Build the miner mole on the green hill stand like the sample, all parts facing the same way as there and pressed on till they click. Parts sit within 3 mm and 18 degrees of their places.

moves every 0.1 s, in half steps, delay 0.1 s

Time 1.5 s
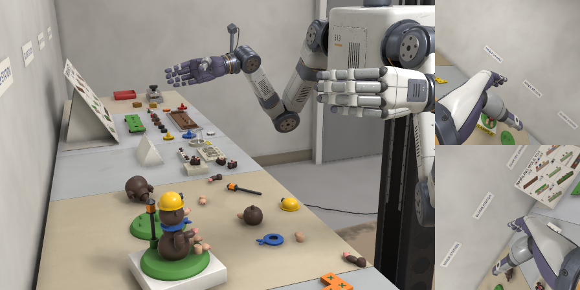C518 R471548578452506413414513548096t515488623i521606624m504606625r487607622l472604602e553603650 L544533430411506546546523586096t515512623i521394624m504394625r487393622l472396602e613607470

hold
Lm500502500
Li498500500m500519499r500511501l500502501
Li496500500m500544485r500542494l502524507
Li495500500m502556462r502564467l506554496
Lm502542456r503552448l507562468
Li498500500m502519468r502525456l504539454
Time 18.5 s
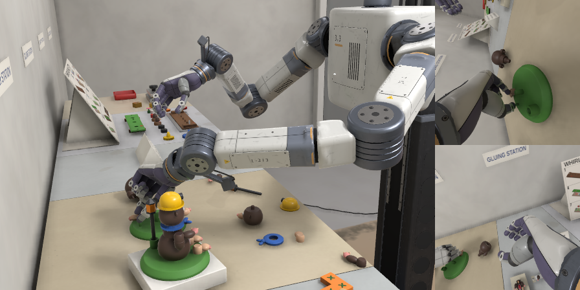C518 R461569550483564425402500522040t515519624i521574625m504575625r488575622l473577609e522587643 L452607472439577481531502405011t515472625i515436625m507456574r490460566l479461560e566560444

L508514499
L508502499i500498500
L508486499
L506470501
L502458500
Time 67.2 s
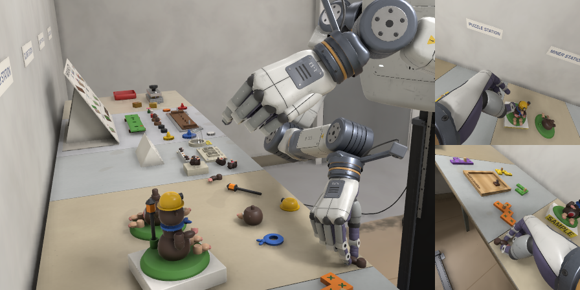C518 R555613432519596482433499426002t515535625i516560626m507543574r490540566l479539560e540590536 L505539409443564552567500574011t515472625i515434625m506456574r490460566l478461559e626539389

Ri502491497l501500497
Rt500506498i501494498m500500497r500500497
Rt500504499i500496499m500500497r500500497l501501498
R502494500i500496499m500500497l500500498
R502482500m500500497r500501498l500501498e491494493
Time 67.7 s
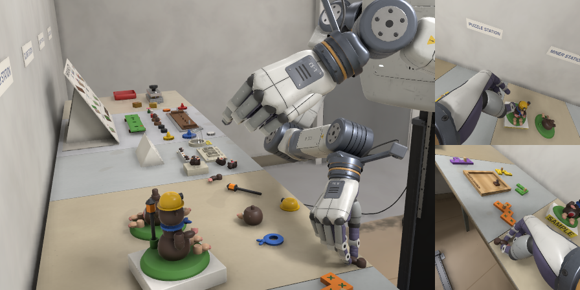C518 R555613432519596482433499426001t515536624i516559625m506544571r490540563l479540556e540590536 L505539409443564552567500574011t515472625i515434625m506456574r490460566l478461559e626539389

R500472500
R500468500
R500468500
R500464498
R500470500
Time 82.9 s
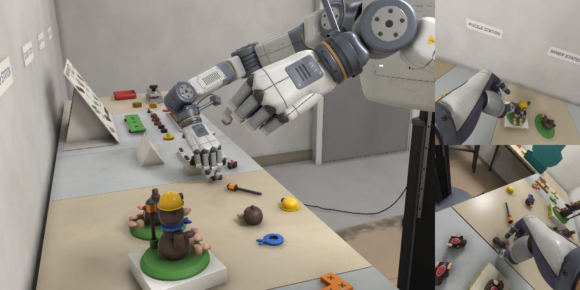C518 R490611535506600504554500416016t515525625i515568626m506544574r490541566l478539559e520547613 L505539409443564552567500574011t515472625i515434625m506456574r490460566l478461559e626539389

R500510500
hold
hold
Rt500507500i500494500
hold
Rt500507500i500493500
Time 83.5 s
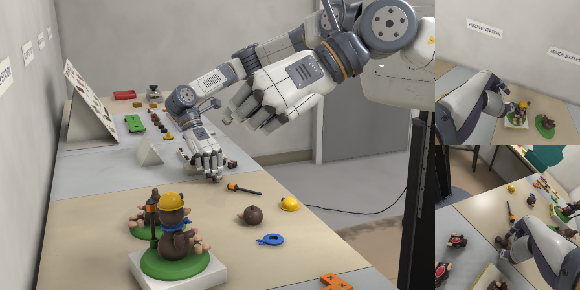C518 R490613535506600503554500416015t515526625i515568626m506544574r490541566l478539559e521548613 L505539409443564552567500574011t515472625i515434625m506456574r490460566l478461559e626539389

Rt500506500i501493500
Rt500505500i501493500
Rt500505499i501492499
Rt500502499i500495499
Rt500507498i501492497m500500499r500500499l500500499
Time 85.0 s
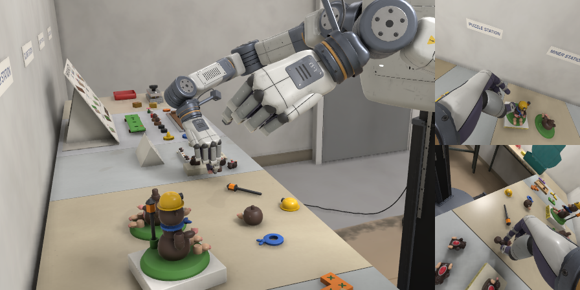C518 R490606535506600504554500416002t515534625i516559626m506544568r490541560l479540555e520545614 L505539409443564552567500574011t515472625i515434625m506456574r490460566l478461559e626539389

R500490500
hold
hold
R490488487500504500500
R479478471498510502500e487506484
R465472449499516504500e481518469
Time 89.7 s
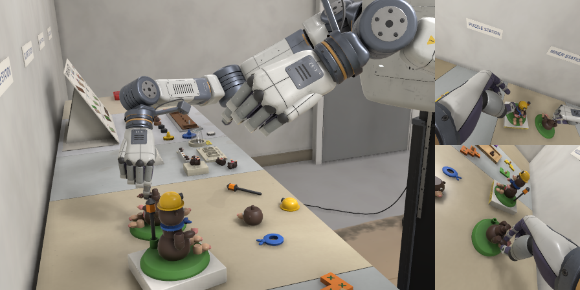C518 R455598478494600499512500401002t516534624i516558625m507544567r490542560l478540554e504558564 L505539409443564552567500574011t515472625i515434625m506456574r490460566l478461559e626539389

Rt500503499i500498499
Rt501500500i500499500
Rt500498500i500502500
Rt500496500i500504500
Rt500496500i500504500
Ri499504500m500500501r500500501l500500501
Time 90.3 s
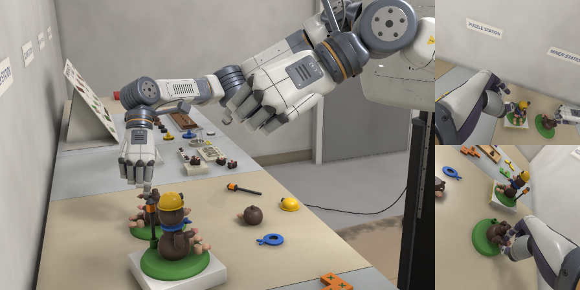C518 R455598478494600499512500401004t516533625i516560626m507544567r490542560l478540554e504558564 L505539409443564552567500574011t515472625i515434625m506456574r490460566l478461559e626539389

Rm500500502r500499503l500499502
Rt499500500r500498503l501499503
R500494502m500500502r500498503l501499503
R503482504502496500500m500500502r500499503
R505474507502486500500l500500502
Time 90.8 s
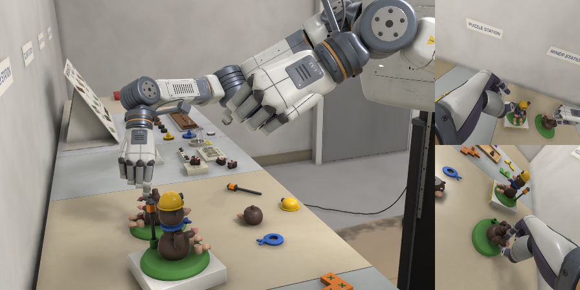C518 R455598478494600499512500401010t515529625i515564625m507544569r490540563l478539557e504558564 L505539409443564552567500574011t515472625i515434625m506456574r490460566l478461559e626539389

R510474511500474500500m499500502
R513486516500470500500m499500502r500501501
R515494520500476500500m500500502
R513500518500484500500m500500502
R508500511m500500502
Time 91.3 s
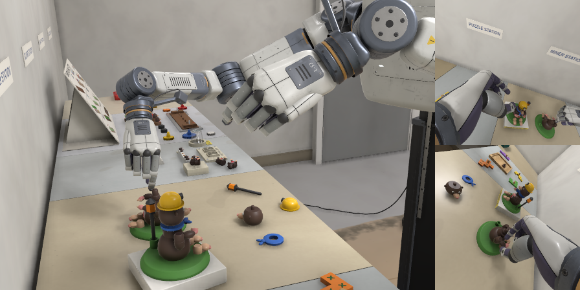C518 R458594481494600498529500404009t515530625i515565626m506544572r490540566l478539559e503556565 L505539409443564552567500574011t515472625i515434625m506456574r490460566l478461559e626539389

hold
hold
hold
R500506500
R502510500
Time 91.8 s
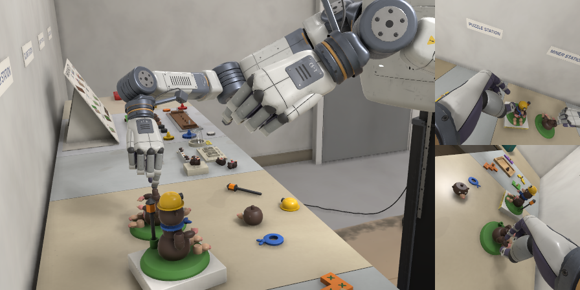C518 R459594482494600498532500405009t515530625i515565626m506544574r490540566l478539559e503556566 L505539409443564552567500574011t515472625i515434625m506456574r490460566l478461559e626539389

R502512500
R502512500e498498502
R500514500
R498514500
R498516500
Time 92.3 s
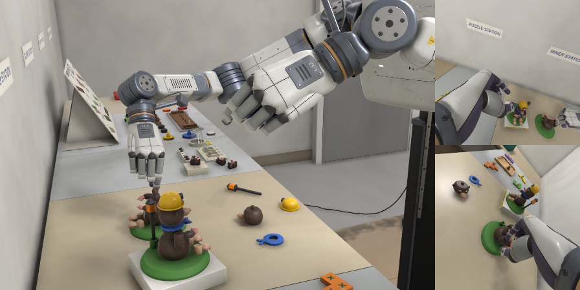C518 R459596482494600498532500405009t515530625i515564625m506544574r490540566l478539559e503556566 L505539409443564552567500574011t515472625i515434625m506456574r490460566l478461559e626539389

R498522502
R498524502
R501528504
R501528506
R502528510i499503501
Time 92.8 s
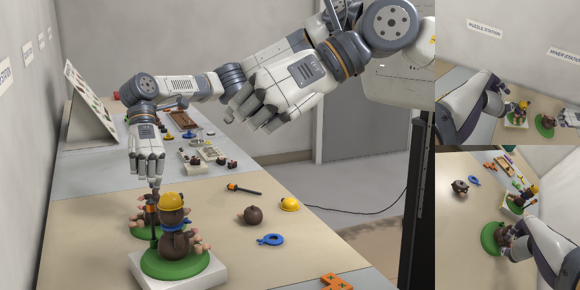C518 R459597482493600496532498405008t515530625i515562624m506544574r490540566l478539559e504557566 L506539409443564552567500574011t515472625i515434625m506456574r490460566l478461559e626539389

R500526510
R495526509i499503502
R492528503
R492528499
R495528497i499503501
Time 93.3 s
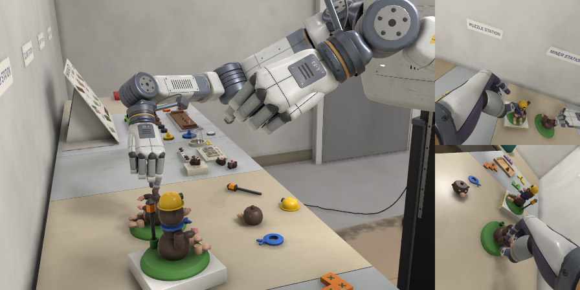C518 R459596482494600495532498405009t515529625i515563626m506544574r490540566l478539559e504557566 L506539409443564552567500574011t515472625i515434625m506456574r490460566l478461559e626539389

R500528498i499505501
R500528502
R501524508i499508501
R499510508
R497492507i499508501
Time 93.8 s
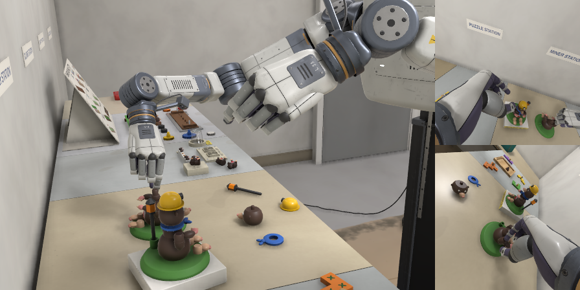C518 R459596482493600496532498405008t515530625i515562625m506544574r490540566l478539559e504557566 L506539409443564552567500574011t515472625i515434625m506456574r490460566l478461559e626539389

R498474502i499507501
R498460500i499504501
R500468500i500498500
Ri500495500
hold
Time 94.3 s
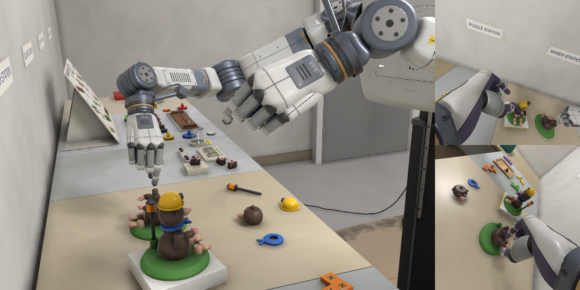C518 R459591482494600498532500405011t515530625i515568626m506544574r490540566l478539559e502555566 L506539409443564552567500574011t515472625i515434625m506456574r490460566l478461559e626539389

Ri500497499
hold
R502492500
R502478502
R500474500
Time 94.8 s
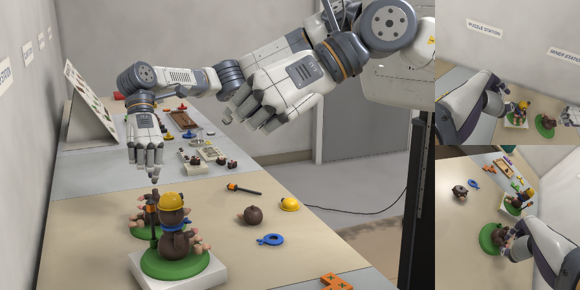C518 R459590482494600498532500405009t515529625i515564625m506544574r490540566l478539559e502554566 L505539409443564552567500574011t515472625i515434625m506456574r490460566l478461559e626539389

R498484500
R500496500
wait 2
R500500500t500499500i500503501
Rt500490502i499513503
Rt500475502i499527502
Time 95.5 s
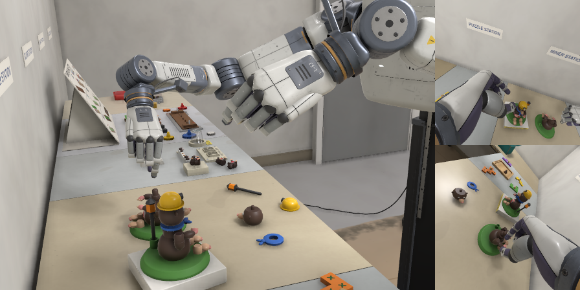C518 R459587483494600498532500405009t515529625i515564625m506544574r490540566l478539559e502553566 L505539409443564552567500574011t515472625i515434625m506456574r490460566l478461559e626539389

Rt500466500i499532499
Rt501468497i501529496
Rt500480496
hold
Rt500497499
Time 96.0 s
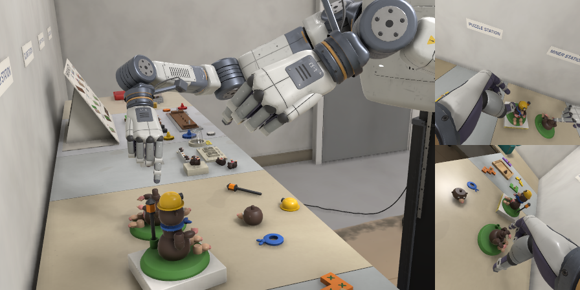C518 R459587483494600498532500405067t515491624i515602625m506544574r490540566l478539559e502553566 L505539409443564552567500574011t515472625i515434625m506456574r490460566l478461559e626539389

hold
R502498498t500511501i500493501
R511486494501506496500t500516500i500488501
R524476488503514491500t500515498i500488500
R543482479504524485500t500511493
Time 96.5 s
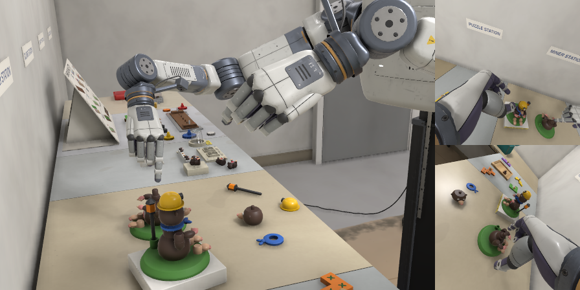C518 R460586482495600499530500405053t515500624i515593627m506544574r490540566l478539559e502553566 L505539409443564552567500574011t515472625i515434625m506456574r490460566l478461559e626539389

R560496470503530481500t501512486i500492489
R573512464503532479500t501510485i501488482
R581520463503534479500t500504491
R587526460501534480500t500502495i500498492e516528510
R588528457501534480500t499502499i499501501e515526508
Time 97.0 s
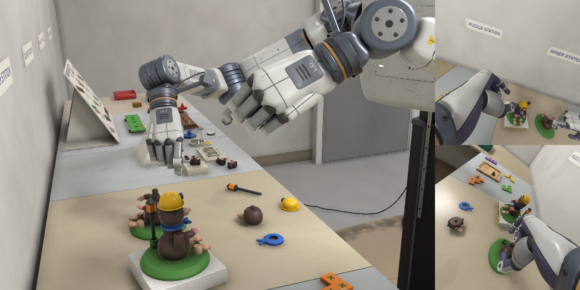C518 R477586474511599501505500400031t516515608i516578608m506544574r490540566l478539559e504557568 L505539409443564552567500574011t515472625i515434625m506456574r490460566l478461559e626539389

R590530457498534478500t500507498i500496501m500500498r500500498l501500499e519532503
R592532457496534478500t499501501i500497499m500499500r500499500l501500500
R591534459496534478500t500504499i501494496m500500498r500500498l500500498
R589534461494534479500t500497500i500502498m500500501r500500501l500500501
R583536464494532479500i500503500
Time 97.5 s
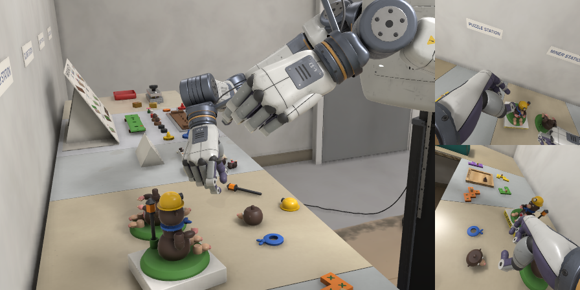C518 R499594464527596494477500403025t516519607i516574607m506543573r490540564l479539558e509565569 L505539409443564552567500574011t515472625i515434625m506456574r490460566l478461559e626539389

R577538465493534481500
R568540469491534481500
R557540477491532481500
R538540486492524485500
R521538493494518491500
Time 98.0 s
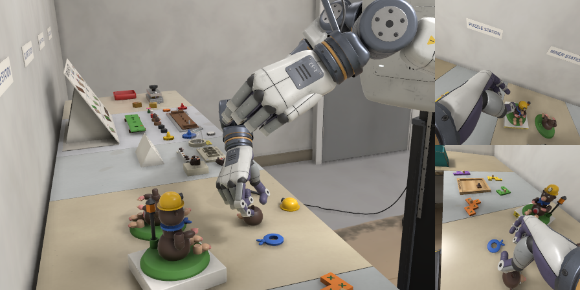C518 R515602456538590480454500411029t516516607i516578608m506544574r490540566l479539560e518576568 L505539409443564552567500574011t515472625i515434625m506456574r490460566l478461559e626539389

R510526496
hold
hold
R500502500
R505512495
R513526490
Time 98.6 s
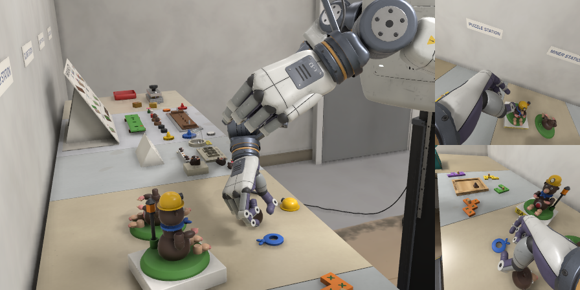C518 R518607455539588475447500415029t516516607i516578608m506544574r490540566l479539560e522580569 L505539409443564552567500574011t515472625i515434625m506456574r490460566l478461559e626539389

R518536487
R516538489
R515534492
R511530494502500500500
R509524494
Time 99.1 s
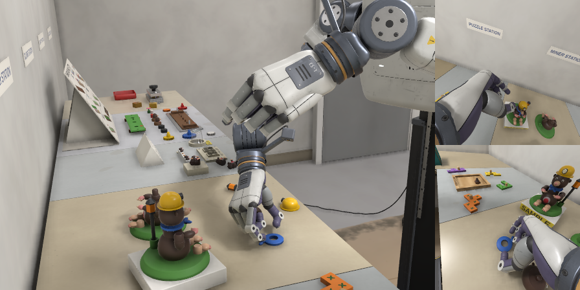C518 R521614453540588475447500415029t516516607i516578608m506544574r490540566l479539560e525583568 L505539409443564552567500574011t515472625i515434625m506456574r490460566l478461559e626539389

R505516495500500500500
hold
R500506500
hold
Rt500505500i500495500
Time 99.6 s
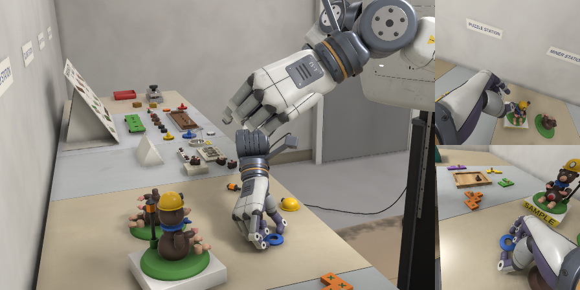C518 R523617452540588475447500415029t516516607i516578608m506544574r490540566l479539560e526584567 L505539409443564552567500574011t515472625i515434625m506456574r490460566l478461559e626539389

hold
Ri500495500
Rt500504500i500495500
Ri501495500
Rt499499500i500499500
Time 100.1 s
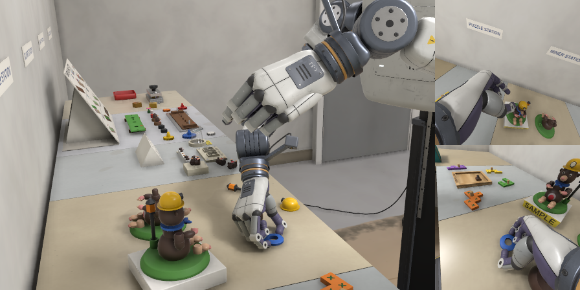C518 R523618452540588475447500415022t517520607i517572608m506544574r490540566l479539560e526584567 L505539409443564552567500574011t515472625i515434625m506456574r490460566l478461559e626539389

Rt499501499i500498499m500500499r500500499l500500499
Rt499502499i500497499m500500497r500500497l500500497
Rl501500497
Rt500504499i501496499m500500497r500500497
R498498502m500500497r500500497l501501498
R498484500i501495499m500500497l500500498
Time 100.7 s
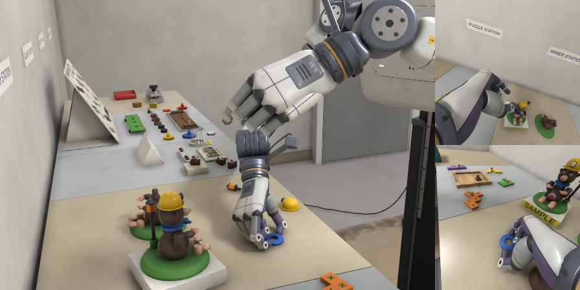C518 R523618452540588475447500415021t517521606i517571607m506544570r490540562l479539557e526584567 L505539409443564552567500574011t515472625i515434625m506456574r490460566l478461559e626539389

R498472500i500496499m500500497r500500497l500500498
R500466500t499501500i500497500m500500497r500501498l500501498
R500466502i500497499m500500499l500501499
R500466500
R500470498m500500501r499501501l500500501
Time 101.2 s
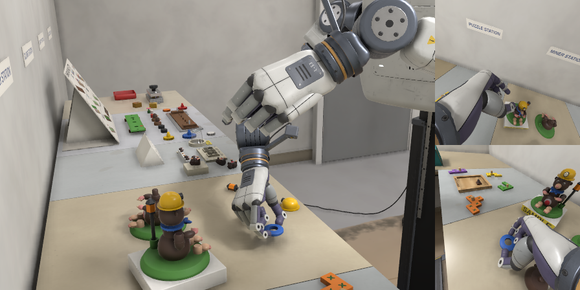C518 R523611452540588475447500415021t517521607i517571608m506544567r490541559l479540554e525583567 L505539409443564552567500574011t515472625i515434625m506456574r490460566l478461559e626539389

hold
R500494500
hold
hold
R485488505
R467474511500502500500
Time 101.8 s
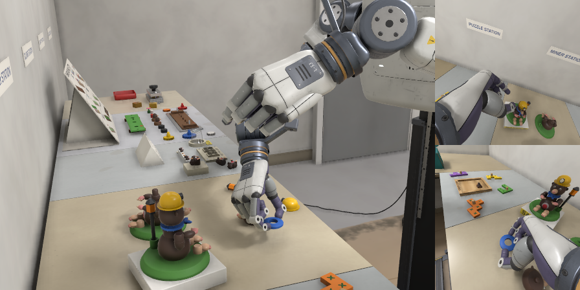C518 R523608452540588475447500415021t517521607i517571608m506544567r490542560l478540555e524582566 L505539409443564552567500574011t515472625i515434625m506456574r490460566l478461559e626539389

R442466519
R427466524500504500500
R409468529
R402468530500504500500
R396468533500504500500
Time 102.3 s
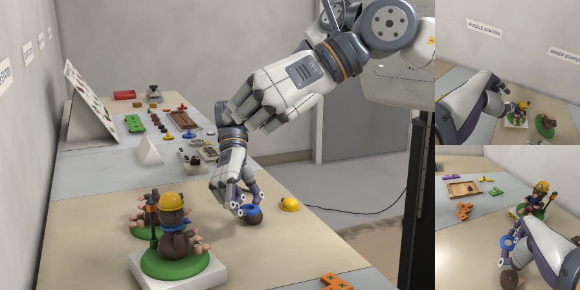C518 R509601456539588474445500417021t517521607i517571608m506544567r490542560l478540555e518577569 L505539409443564552567500574011t515472625i515434625m506456574r490460566l478461559e626539389

R396468533500504500500
R396472535500504500500
R396472533500504500500
R398476533500504500500
R402480530500504500500
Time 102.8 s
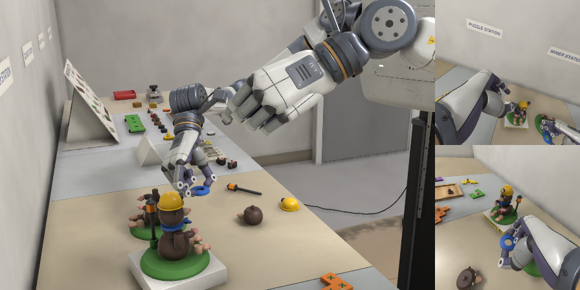C518 R484594464539588473442500418021t517521607i517571608m506544567r490542560l478540555e512568571 L505539409443564552567500574011t515472625i515434625m506456574r490460566l478461559e626539389

R413486528500504500500
R427494524500504502500
R448508517
R467518509
R485516505500502500500
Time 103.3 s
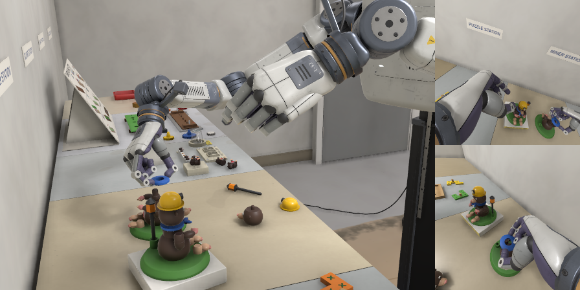C518 R464591471537588472440500420021t517521607i517571608m506544567r490542560l478540555e508564569 L505539409443564552567500574011t515472625i515434625m506456574r490460566l478461559e626539389

hold
hold
hold
R502502500
R500504498
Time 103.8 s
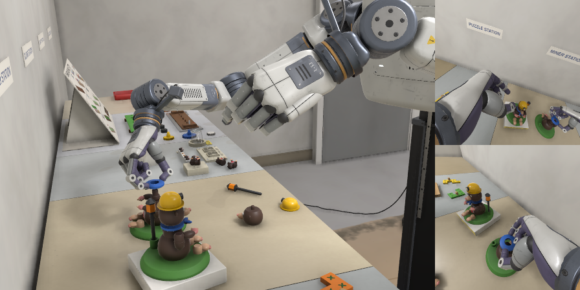C518 R462593471537588472439500420021t517521607i517571608m506544567r490542560l478540555e508564569 L505539409443564552567500574011t515472625i515434625m506456574r490460566l478461559e626539389

R500508498
R500510498
R500514500
R500516500
R500518502
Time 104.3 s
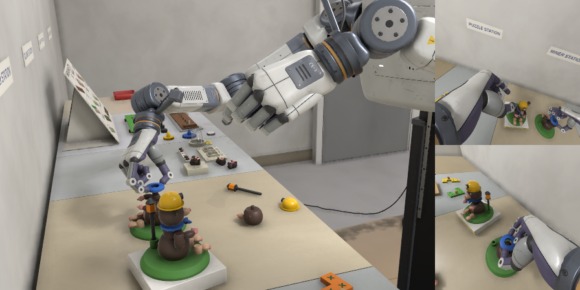C518 R462596471537588472439500420021t517521607i517571608m506544567r490542560l478540555e508565568 L505539409443564552567500574011t515472625i515434625m506456574r490460566l478461559e626539389

R500518500
R500516500
R500514500
R500512500
R500508500t501502499m500500501
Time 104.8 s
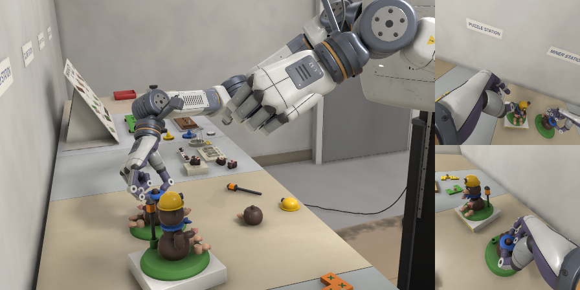C518 R462600471537588472439500420021t517521607i517571608m506544567r490542560l478540555e509566568 L505539409443564552567500574011t515472625i515434625m506456574r490460566l478461559e626539389

hold
R500502500t500501499
Rt499500500i500499500m500500499
Rt499499500i500501500m500500499
Rt499497500i500503500
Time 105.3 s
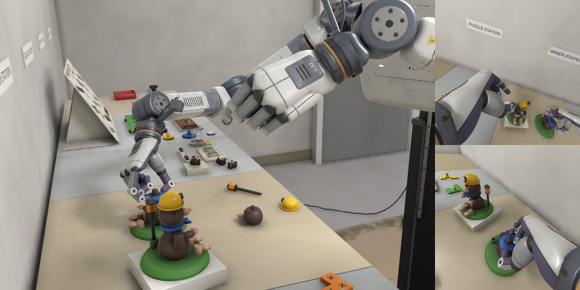C518 R462600471537588472439500420021t517521607i517571608m506544568r490542560l478540555e510566568 L505539409443564552567500574011t515472625i515434625m506456574r490460566l478461559e626539389

Rt498495501i500505500
Rt499495501i499504500
Rt500498500i499503500m500500503r500500502l500500502
Rm500500505
R500498500m500500505
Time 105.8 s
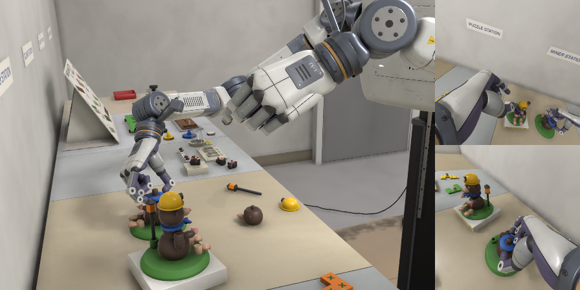C518 R462600471537588472439500420029t516516607i516577608m506544569r490541561l478540556e510566568 L505539409443564552567500574011t515472625i515434625m506456574r490460566l478461559e626539389

R500488500m500500504r500500502l500500502
R500474500r500500502
R500462500r500500502
R500456500r500500502
R500470500l501499501
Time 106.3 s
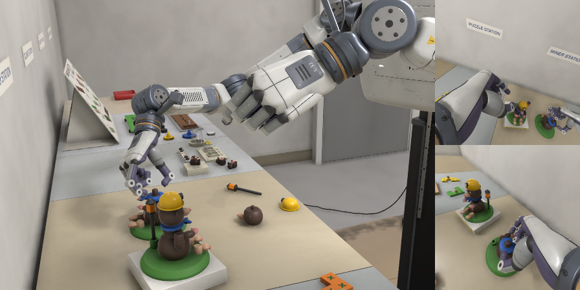C518 R462595471537588472439500420029t516516607i516577608m506544574r490541564l478540558e509565568 L505539409443564552567500574011t515472625i515434625m506456574r490460566l478461559e626539389

R500486500r500499501
hold
R500500500r500499501l501499501
hold
Rt500500501i500501502m500500501
Rt501496508i500507510m499501512
Rt502487515i503518516m499510532
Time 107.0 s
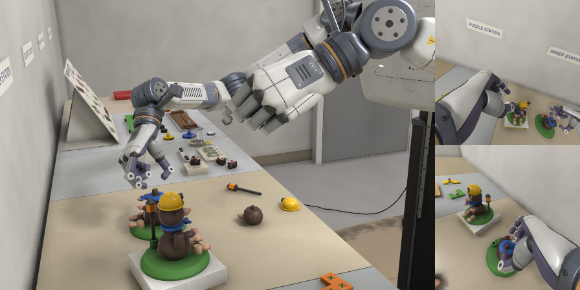C518 R462592471537588472439500420029t516516607i516577608m506544574r490540566l479539560e508564568 L505539409443564552567500574011t515472625i515434625m506456574r490460566l478461559e626539389

Rt498477515i503525513m499538547
Rt500477508i505518507m501559538
Rt499485502i505507502m501545519
Rt499494499i505502500m501527502
Rt499497499m501512499
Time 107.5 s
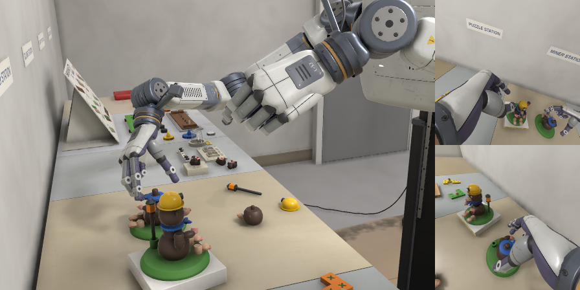C518 R462592471537588472439500420094t516490624i521604625m506595626r490540566l479539560e508564568 L505539409443564552567500574011t515472625i515434625m506456574r490460566l478461559e626539389

hold
R502496500500500502500t500509501i500492501m500491500
R514484498505498507500t500516501i500488501m500487500e494488511
R528474497510498515500t500516501i500488500m500488500
R550474494518498523500t500513500i500490499m500488500
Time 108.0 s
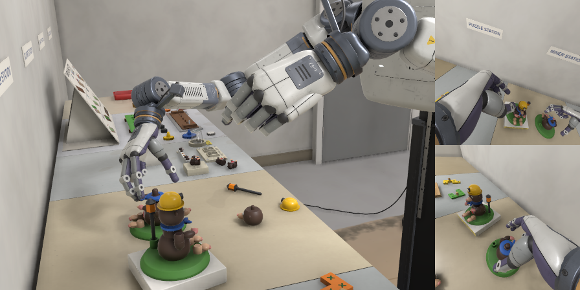C518 R463592471536589473440500420085t515496624i524597626m506596625r490540566l479539560e508563569 L505539409443564552567500574011t515472625i515434625m506456574r490460566l478461559e626539389

R565488491523500529500t500506500i500490500m500495500
R579498489526498532500t500505500i500495500m500495500
R588506490526498532500t500503500i500499500m500499500
R594512491526498532500t500509500i500498500m500496500r500500498l500501499
R596516491524498533500t499500500i500499500m500499500r500500499l500501500
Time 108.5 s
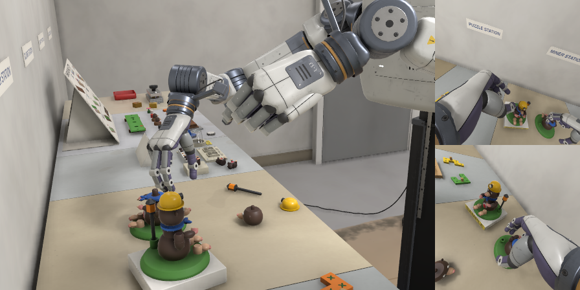C518 R476589470516598488440500420062t515509624i524585625m506587625r490540566l479539560e507561572 L505539409443564552567500574011t515472625i515434625m506456574r490460566l478461559e626539389

R595518489524498535500t500507500i500495500m500496500r500500499l500500499
R595520489524498533500t500497500i500499500m500499500r500500501l500500501
R595520489526498532500
R592522491526498532500
R588522492526498534500
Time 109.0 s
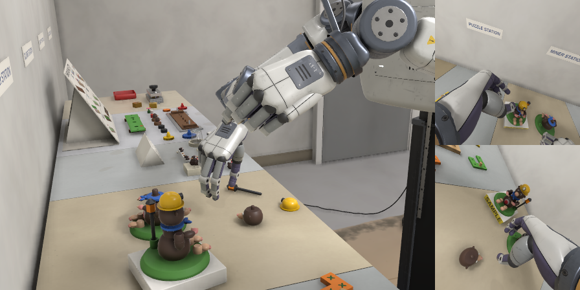C518 R500593468486598510442500419055t515513624i524583625m506583625r490540566l479539560e509566564 L505539409443564552567500574011t515472625i515434625m506456574r490460566l478461559e626539389

R580522493524498535500t500499500
R572522492524498535500
R560526496524498533500
R542530499521498529500
R523530504518500523500
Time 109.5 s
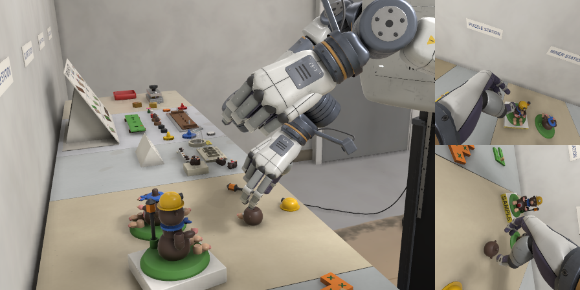C518 R518598467458586528443499418057t515511624i524583625m506583625r490540566l478539560e514571546 L505539409443564552567500574011t515472625i515434625m506456574r490460566l478461559e626539389

R509520505
hold
hold
R500500500
hold
R494508503
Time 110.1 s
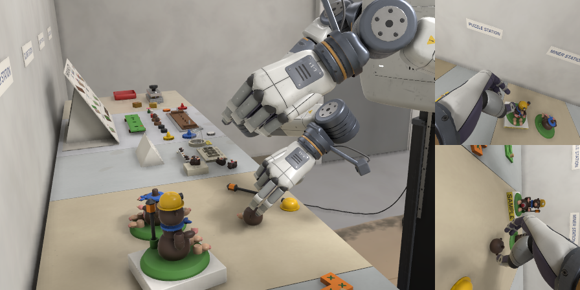C518 R520602468450579535443500418057t515511624i524583625m506583625r490540566l478539560e516573542 L505539409443564552567500574011t515472625i515434625m506456574r490460566l478461559e626539389

R485518508e493494517
R478528516
R476532516502498500500
R478534516
R484530511
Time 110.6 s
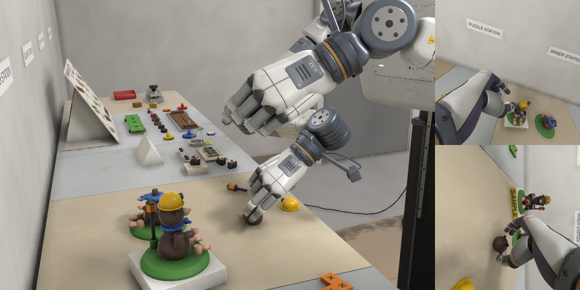C518 R517607471449579535443501417057t515511624i524583625m506583625r490540566l478539560e515572546 L505539409443564552567500574011t515472625i515434625m506456574r490460566l478461559e626539389

R487524508
R493518505
R496510503
R498506500
hold
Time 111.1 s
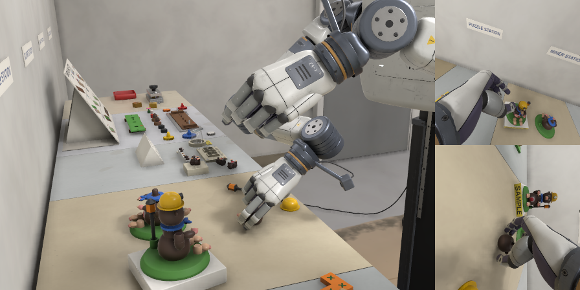C518 R514612472449579535444501417057t515511624i524583625m506583625r490540566l478539560e515573550 L505539409443564552567500574011t515472625i515434625m506456574r490460566l478461559e626539389

Rt500501500i500499500m500499500
Rt500505500i500495500m500495500
hold
Rt500505500m500495500
Rt500504500i501495500m500495500
Rt500504500i501495500m500495500
